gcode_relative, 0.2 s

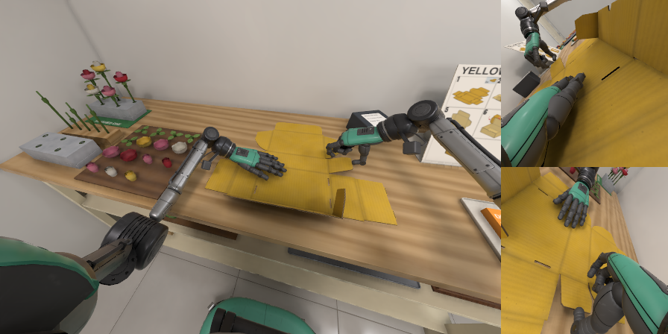R 604 -165 876, 7 6 -100, 22 97 7, 35, tips 15 12 109, 16 79 109, 6 44 74, -10 40 66, -21 39 60. L 534 111 799, 3 -31 -95, -2 95 -31, 29, tips 56 -104 74, 28 -143 98, 5 -153 102, -17 -145 98, -40 -123 85. Base. Camera 144 19 1275, 66 19 -72, 24 -97 -4

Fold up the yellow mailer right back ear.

T1 G91 G1 X0.8 Y21.6 Z14.5 A0.1 B0.0 C-0.1 S27.6
T1 M100 (thumb) 0.4 1.2 -1.2
T2 G91 G1 X0.0 Y0.0 Z0.0 A0.0 B0.0 C0.0 S14.3
T2 M100 (ring) 0.1 0.3 1.4
